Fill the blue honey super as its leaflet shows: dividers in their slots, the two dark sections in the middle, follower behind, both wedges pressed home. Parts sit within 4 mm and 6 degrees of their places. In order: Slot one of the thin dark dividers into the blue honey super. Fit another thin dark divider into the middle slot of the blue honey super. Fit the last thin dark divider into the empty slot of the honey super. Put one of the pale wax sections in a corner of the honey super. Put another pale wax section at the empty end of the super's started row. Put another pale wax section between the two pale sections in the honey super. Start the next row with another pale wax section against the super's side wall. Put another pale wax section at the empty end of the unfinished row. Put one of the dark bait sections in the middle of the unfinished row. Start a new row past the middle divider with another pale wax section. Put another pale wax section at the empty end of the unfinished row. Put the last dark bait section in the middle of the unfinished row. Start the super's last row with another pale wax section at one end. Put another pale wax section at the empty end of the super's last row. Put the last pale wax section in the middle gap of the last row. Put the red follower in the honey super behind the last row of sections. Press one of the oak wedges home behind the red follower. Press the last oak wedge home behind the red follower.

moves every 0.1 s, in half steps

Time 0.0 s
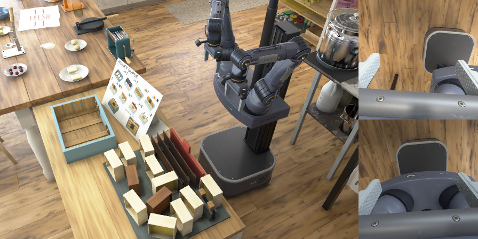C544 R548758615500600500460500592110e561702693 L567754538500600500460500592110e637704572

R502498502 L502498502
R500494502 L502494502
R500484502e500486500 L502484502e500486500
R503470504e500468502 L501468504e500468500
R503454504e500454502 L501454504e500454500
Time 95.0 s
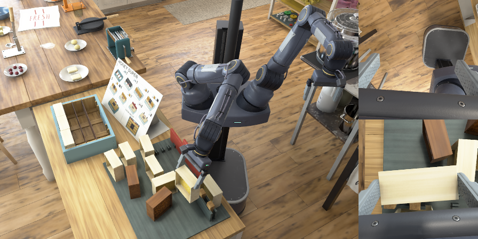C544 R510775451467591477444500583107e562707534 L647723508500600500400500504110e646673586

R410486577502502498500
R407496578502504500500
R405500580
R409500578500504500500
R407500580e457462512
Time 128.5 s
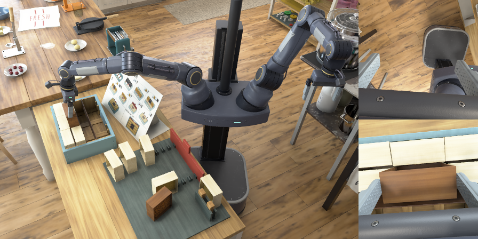C544 R366786559481598492458500591107e453711553 L646722508500600500400500504110e646673585

R509524506496500509500
R511538506496500511500
R509544506498500509500
R507552503
R504556501498500502500e488526490
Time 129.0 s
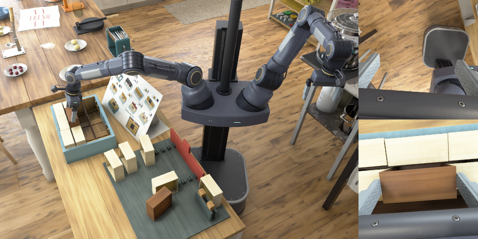C544 R368796560475596489458499591107e454711552 L646723508500600500400500504110e646673585

R503548504
R501532504500500500510
R503516504
R502504502
hold
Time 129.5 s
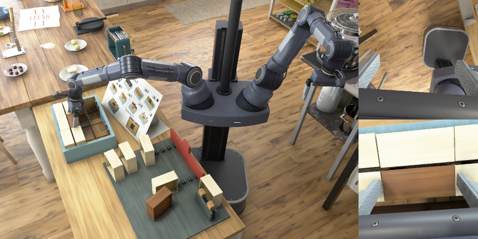C544 R368804560475596489458499591110e452715550 L646722508500600500400500504110e646673585

hold
hold
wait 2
R502466502
R506436499
R531434482500500500500
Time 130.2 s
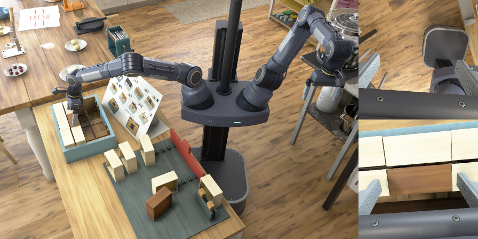C544 R368796560475596489458499591110e453712551 L646722508500600500400500504110e646673585

R560456463502500498500
R584480446504498497500e567452463
R593494440506498497500
R596504438505498495500
R596506438
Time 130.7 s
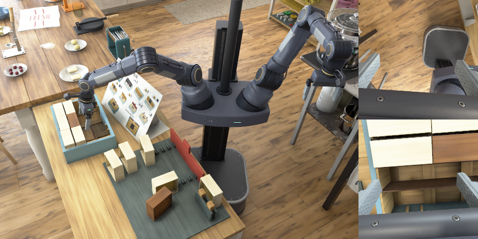C544 R390794545478597492457498590110e469700543 L646723508500600500400500504110e646673585

R598506437503500495500
R597506440505498495500e573480466
R598506435505498495500e577486464
R598506435506498497500e577490466
R596504438506498497500e576492472
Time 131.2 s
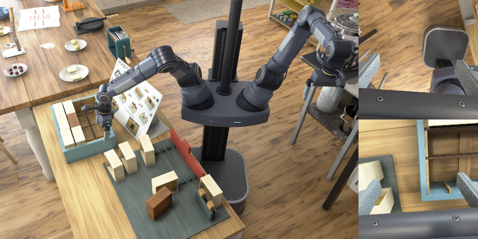C544 R414795528480598496456495589110e488694535 L646723508500600500400500504110e646673585

R596504438505498495500e576496472
R594504438503498495500e575500474
R594506438503498495500
R589506443504498497500
R578506449504500497500
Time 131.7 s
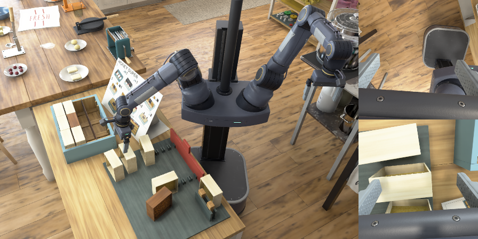C544 R438797512483599499454493589110e508694529 L646723508500600500400500504110e646673586

R555514466
R529522482502500498500
R509518494
hold
hold
hold
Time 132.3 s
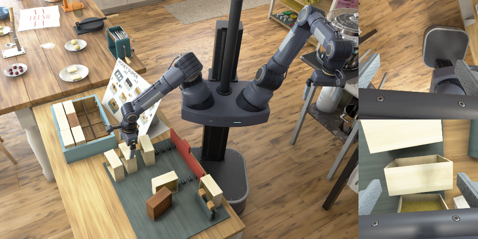C544 R443800508484599500454493589110e513696526 L646723508500600500400500504110e646673586

hold
hold
R498500502
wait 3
R498506502
R498514502
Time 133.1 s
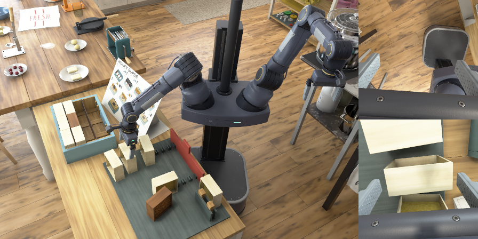C544 R443801508484599500454493589110e512696526 L646723508500600500400500504110e646673586

R498520502
R499518504
R499512506
R497506507498498498500
R497508507493498495500
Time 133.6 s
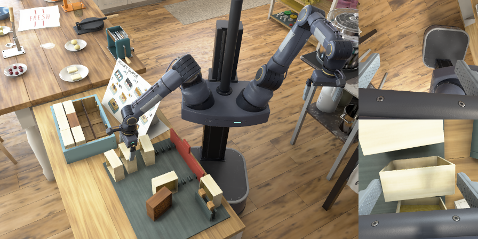C544 R443805508485599499454493588110e510697525 L646723508500600500400500504110e646673586

R499512504489500494500
R500514502489502496500
R500512500
hold
R500502502
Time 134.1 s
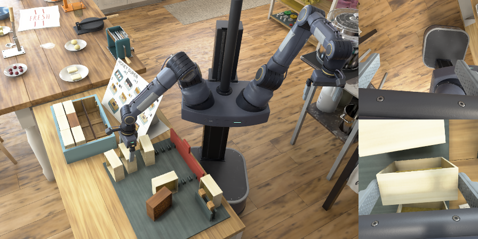C544 R442808509487599494454500589110e505696527 L646723508500600500400500504110e646673586

hold
R500500502500500500488
hold
hold
hold
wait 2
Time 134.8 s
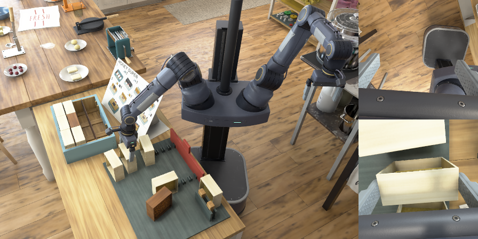C544 R442808509487599494454500589107e505696527 L646723508500600500400500504110e646673586

R499464504e516488509
R497428507e527472524
R487402517e523460536
R475398529500500498500e510460543
R456406547
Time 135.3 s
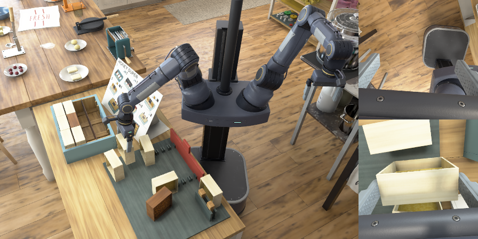C544 R440791512488599493454500589107e509689534 L646723508500600500400500504110e646673586

R440420562502500498500
R427438576502502498500
R421454581502502498500
R420464584502502498500
R420466586e441500523
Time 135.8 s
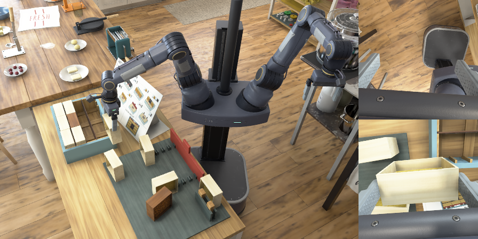C544 R422776530490599494455500589107e498683544 L646723508500600500400500504110e646673586

R420470586502502500500
R420474586502502500500
R418482586502502498500
R417488588502502498500
R417496588
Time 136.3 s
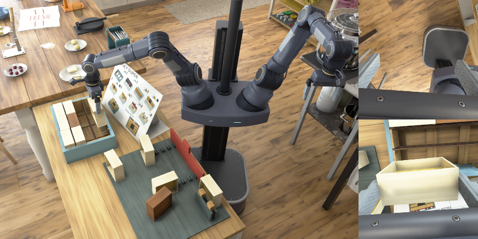C544 R402770552492600496456500590107e480687550 L646723508500600500400500504110e646673585

R420504586502502500500e421544512
R419510588e417554513
R419514588502502498500
R419516588
R419518588500502500500
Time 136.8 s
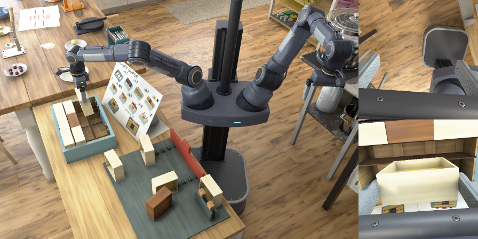C544 R381773573494600497457500590107e459701556 L646723508500600500400500504110e646673585

R424518583500502500500
R434518573
R455522553500502500500
R475526531
R492516512
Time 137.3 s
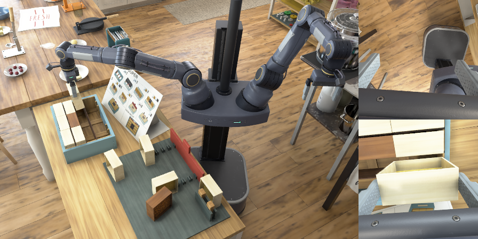C544 R366779589495600497458500591107e444715568 L646722508500600500400500504110e646673585

hold
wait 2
R502498502
hold
R504498501
hold
